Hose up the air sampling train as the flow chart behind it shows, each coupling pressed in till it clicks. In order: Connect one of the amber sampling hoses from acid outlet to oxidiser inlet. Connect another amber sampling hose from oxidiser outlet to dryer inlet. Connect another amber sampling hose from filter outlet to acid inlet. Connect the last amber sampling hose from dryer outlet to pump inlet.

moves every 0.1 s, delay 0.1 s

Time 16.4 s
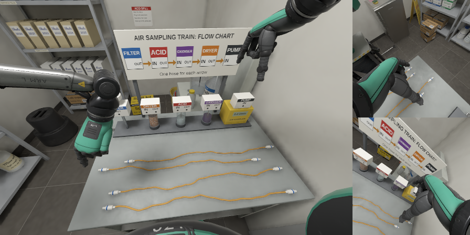C545 R553538337500600500489500599072t515488623i516605624m506544574r490540567l478539560e601480241 L437586303468590530521475595072t515512623i516394624m506456574r490460566l478461560e394511271 E494543

R516499498499511507500e510508493
R523500498498515510500e514512491
R527501497497519513500e515514489
R529503495496523516500e516516487
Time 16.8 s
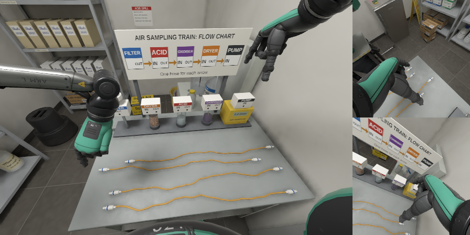C545 R559538336490599499505501600072t515488623i516605624m506544574r490540567l478539560e605483238 L437586303468590530521475595072t515512623i516394624m506456574r490460566l478461560e395511271 E494543

R530505494495526518500e519520486
R531509493493528520500e520524487
R530515492491530523500e521529488
R527521492489532525500e521533491
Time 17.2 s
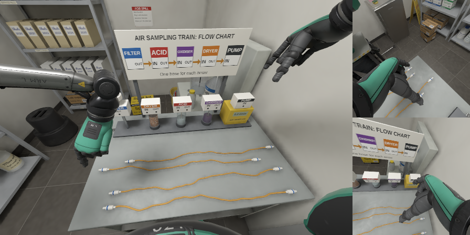C545 R570540334463593501539515591072t515488623i516605624m506544574r490540567l478539560e613492233 L437586303468590530521475595072t515512623i516394624m506456574r490460566l478461560e395511271 E494543

R521526492487533526500e520536494
R513530493485533526500e519539499
R504534494482531525500e518542505
R496537495480530524500e515543511
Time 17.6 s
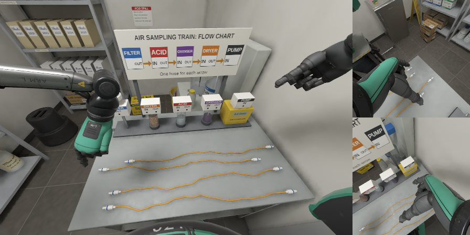C545 R578550331432573511563550560072t515488623i516605624m506544574r490540567l478539560e622507230 L437586303468590530521475595072t515512623i516394624m506456574r490460566l478461560e395511271 E494543

R487539495477529521500e512542517
R478539495475526518500e509540523
R471538495474524514500e505535529
R467535494474522509500e502530534
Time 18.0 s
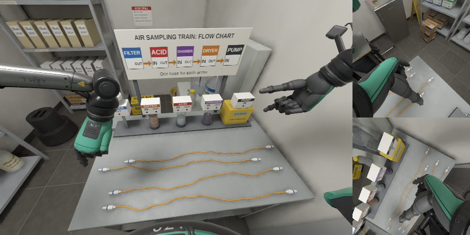C545 R572565329419554523557582511072t515488623i516605624m506544574r490540567l478539560e627525236 L437586303468590530521475595072t515512623i516394624m506456574r490460566l478461560e395510271 E494543

R465533492473521503500e497526537
R465528490474519498500e495520540
R468526488476518492500e491512540 Le500499499
R474521488480517487500e489504539
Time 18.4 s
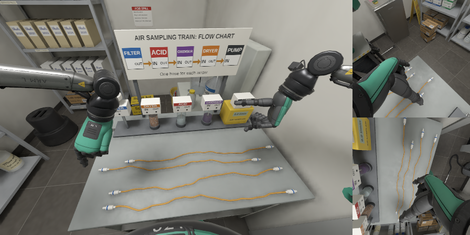C545 R558580326423558526547580462072t515488623i516605624m506544574r490540567l478539560e627536251 L437586303468590530521475595072t515512623i516394624m506456574r490460566l478461560e395511271 E494543

R479519487482518482500e485497542
R487514487486517479500e484492537
R496510489490516477500e484488532
R502506491494516476500e484483529
